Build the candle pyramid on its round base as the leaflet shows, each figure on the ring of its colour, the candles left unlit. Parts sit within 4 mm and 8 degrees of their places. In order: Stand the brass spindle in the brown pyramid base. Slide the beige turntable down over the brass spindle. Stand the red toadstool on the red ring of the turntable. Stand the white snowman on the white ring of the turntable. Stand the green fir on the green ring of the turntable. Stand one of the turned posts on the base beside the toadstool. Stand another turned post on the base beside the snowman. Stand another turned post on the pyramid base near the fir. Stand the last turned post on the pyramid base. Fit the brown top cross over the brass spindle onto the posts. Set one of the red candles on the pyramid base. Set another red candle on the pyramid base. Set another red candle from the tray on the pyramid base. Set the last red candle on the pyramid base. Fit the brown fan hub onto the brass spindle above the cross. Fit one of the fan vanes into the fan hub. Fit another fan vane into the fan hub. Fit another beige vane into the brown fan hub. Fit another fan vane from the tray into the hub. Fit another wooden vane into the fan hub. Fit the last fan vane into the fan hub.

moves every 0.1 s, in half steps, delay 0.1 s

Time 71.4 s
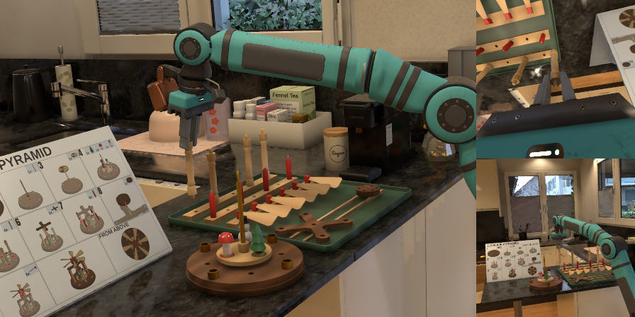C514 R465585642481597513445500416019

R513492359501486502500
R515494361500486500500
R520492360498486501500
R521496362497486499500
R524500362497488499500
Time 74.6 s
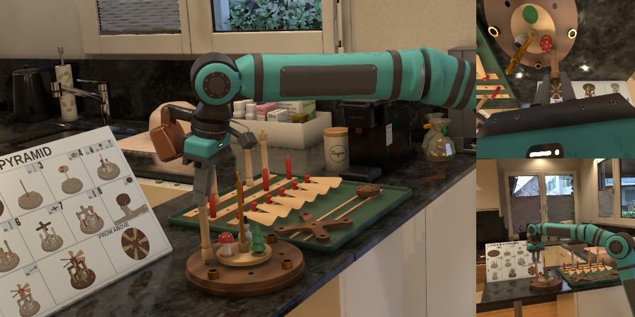C514 R476595570481598508464501407019

R503510501
R503508501
R503504501
hold
hold
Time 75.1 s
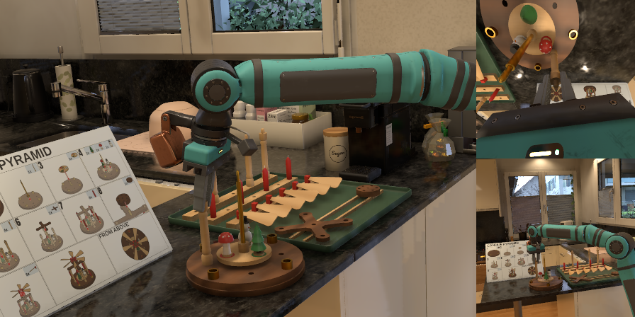C514 R476598570481598508464501407019

R503498501500500500517
hold
hold
hold
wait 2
R508468499
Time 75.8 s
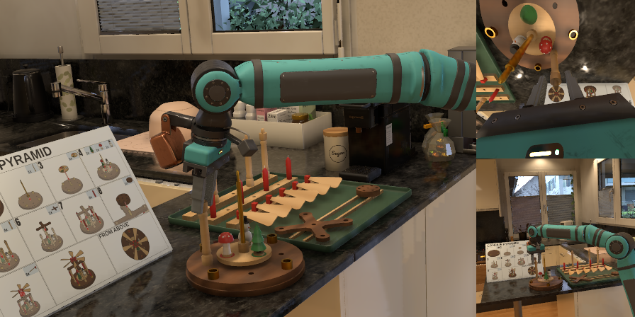C514 R476598570481598508464501407036

R511438500
R509416507
R503418525500502500500
R494436558500506500500
R490454592500508500504
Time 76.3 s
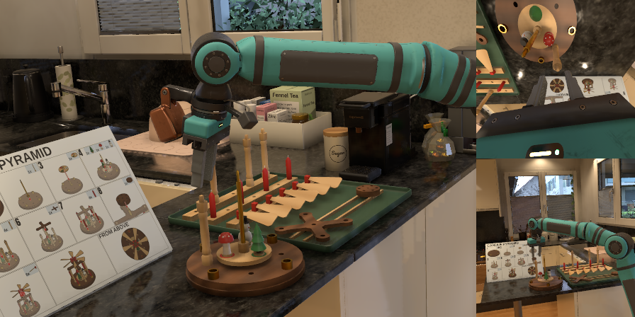C514 R476585573481598508464501407036

R492474621500510500500
R498490635500510500500
R504500640500512500500
R509506641501510502500
R511508641501510502500
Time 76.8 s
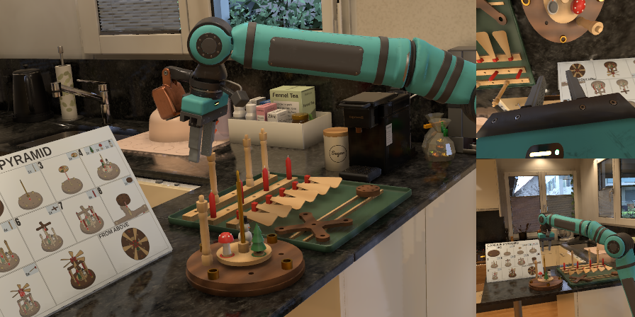C514 R475581601482598509456500410040

R512510641501510502500
R514510641500510500500
R514512640502510499500
R516512640502510499500
R513512640502510499500
